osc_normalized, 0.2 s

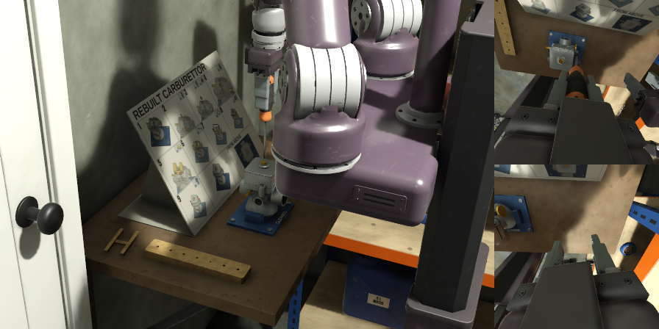R 287 -397 172, -1 1 -100, 23 -97 -1, 50. L 302 -223 262, 0 1 -100, -1 -100 -1, 33. Base. Camera -191 1050 852, 34 -81 -48, -92 -40 3

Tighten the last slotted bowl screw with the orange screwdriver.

[0.000, 0.000, 0.000, 0.000, 0.000, 0.000, -0.06, -0.003, -0.016, -0.001, -0.007, 0.019, -0.712, 0.51, 0.000, 0.000, 0.000]
